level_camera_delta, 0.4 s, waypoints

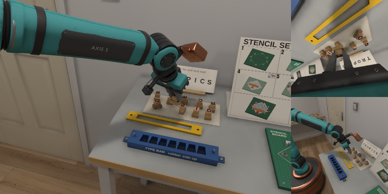R 113 440 690, 31 87 37, -77 0 64, 21. Camera 542, 1 54 84, 100 -2 0

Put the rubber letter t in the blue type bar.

R523499438500426500481
